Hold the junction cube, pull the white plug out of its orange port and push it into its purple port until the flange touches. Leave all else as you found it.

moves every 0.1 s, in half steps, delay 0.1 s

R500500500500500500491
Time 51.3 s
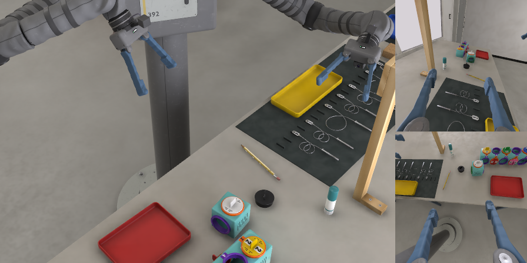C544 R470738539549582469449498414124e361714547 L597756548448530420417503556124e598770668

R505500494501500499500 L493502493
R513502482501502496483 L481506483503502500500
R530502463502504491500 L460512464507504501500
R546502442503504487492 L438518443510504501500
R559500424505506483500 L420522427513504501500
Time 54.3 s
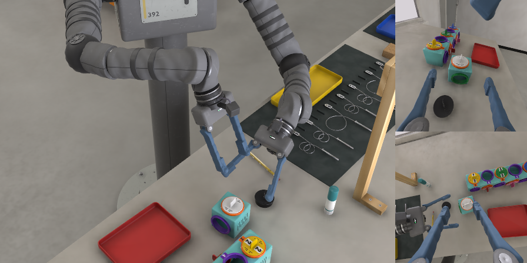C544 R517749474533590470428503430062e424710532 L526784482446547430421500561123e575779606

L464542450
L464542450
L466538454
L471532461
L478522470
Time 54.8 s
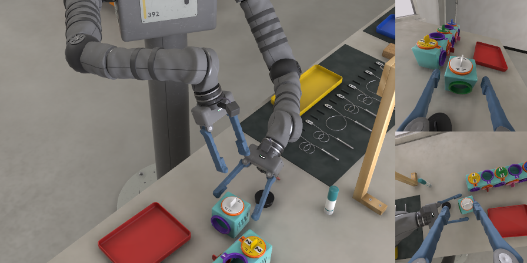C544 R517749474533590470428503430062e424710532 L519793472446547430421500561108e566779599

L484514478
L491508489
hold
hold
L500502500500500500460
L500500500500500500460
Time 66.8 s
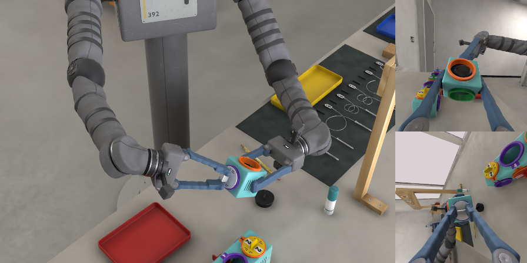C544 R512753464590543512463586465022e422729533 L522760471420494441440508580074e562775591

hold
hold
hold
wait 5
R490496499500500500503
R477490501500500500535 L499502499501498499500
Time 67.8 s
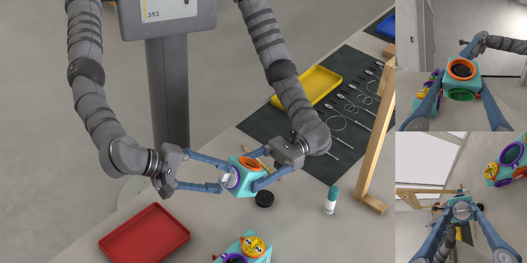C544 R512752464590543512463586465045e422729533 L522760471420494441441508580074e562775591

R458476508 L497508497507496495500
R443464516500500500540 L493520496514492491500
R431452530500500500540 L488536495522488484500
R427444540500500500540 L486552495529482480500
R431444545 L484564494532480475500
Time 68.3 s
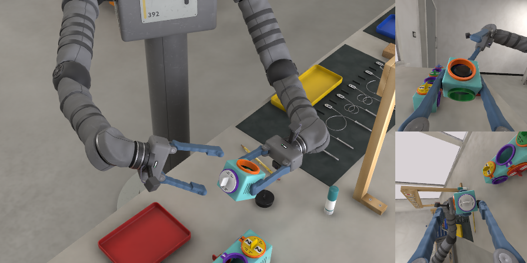C544 R503747466589543512463586465098e410732533 L521763470422501438438506578074e563776593

R439450542 L483574493534478474500
R452462533501498499500 L485582492534478474500e506504508
R466472523 L485588492532478475500
R482484514 L488590495530478478500
R492492506 L488588495526482480500
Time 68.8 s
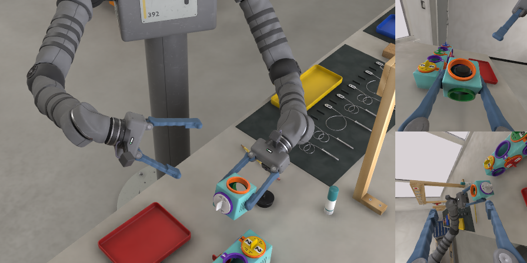C544 R491737474590543511463586465124e393735536 L518779469435531430427500568074e565777596

L493576496519486485500
L496560499512492489500
R500500500 L497538500
L500522500
L500510500
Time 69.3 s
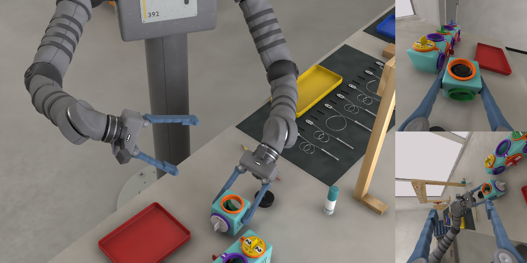C544 R490736475590543512463586465124e392735536 L516794468446547430421500561074e564778596

hold
hold
hold
hold
L500502500501500501531
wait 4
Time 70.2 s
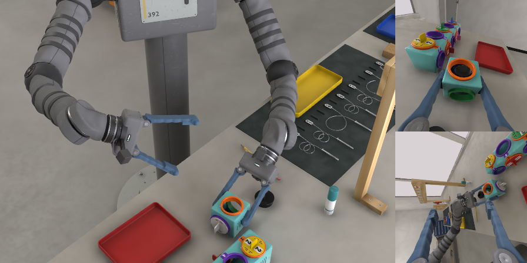C544 R490736475590543512463586465124e392735536 L516795468446547430421500561074e563778595

hold
L500498500
hold
L504496504500500500513
L509490511
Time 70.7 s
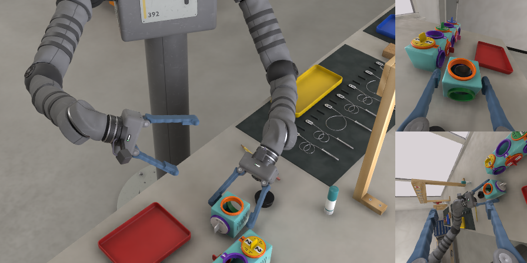C544 R490736475590543512463586465124e392735536 L516796468446547430421499561105e563778595

L517478523500500500506
L526462537
L536448550e542504537
L542436556500500500500e551498539
L542428556e553492536
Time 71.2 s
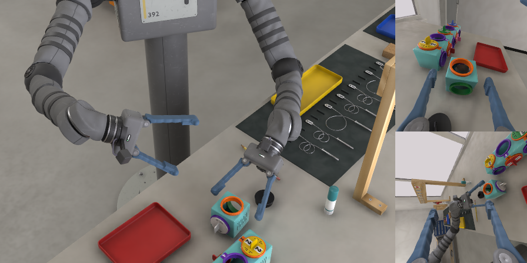C544 R490736475590543512464586465124e392735536 L520790474446547430420500560124e569778600

L540422554
L536428547
L526442537
L516464522
L506482511
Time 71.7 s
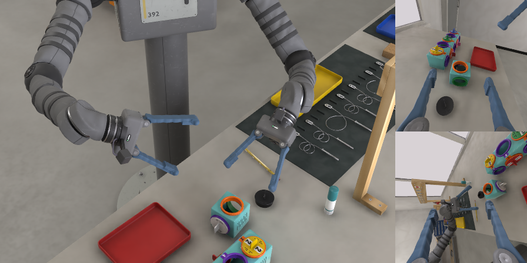C544 R490736475590543512464586465124e392735536 L529775484447547429420500560124e580775606

hold
hold
hold
hold
hold
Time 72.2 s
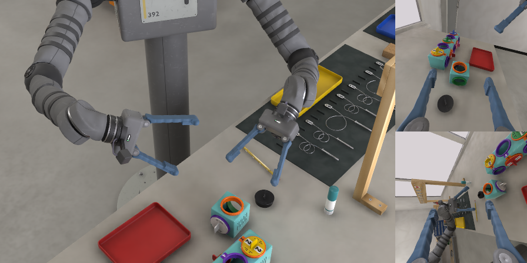C544 R490736475590543512463586465124e392735536 L530773486446547430420500561124e581774607

hold
hold
hold
hold
hold
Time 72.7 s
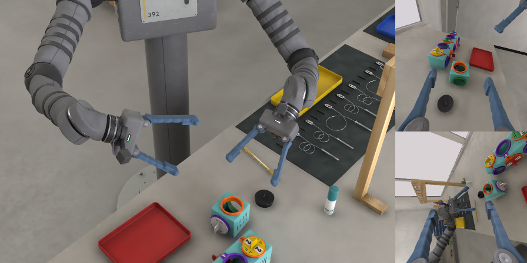C544 R490736475590543512463586465124e392735536 L530773486446547430420500561124e581774607

done
